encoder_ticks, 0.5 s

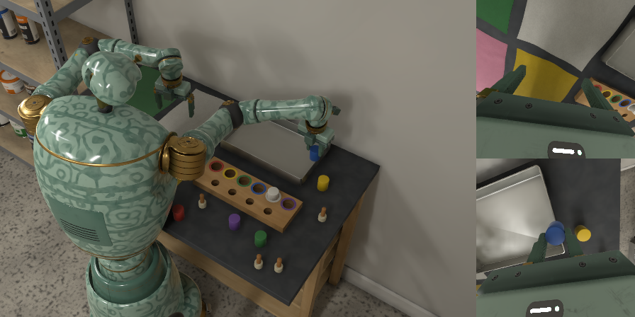R joints 81 -2 70 100 61 140 56, 438 -537 116, 13 -5 -99, -30 -96 1, 35. L joints 103 7 -84 100 -126 118 -126, 410 -39 159, 0 0 -100, 0 -100 0, 110. Torso joints 262. Base. Camera -770 -722 1413, 62 24 -75, 36 -93 0
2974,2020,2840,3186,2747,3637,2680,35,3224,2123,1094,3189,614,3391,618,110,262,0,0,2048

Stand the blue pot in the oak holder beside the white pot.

3025,1880,2915,3458,2661,3586,2456,27,3224,2123,1094,3189,614,3391,619,110,262,0,0,2048
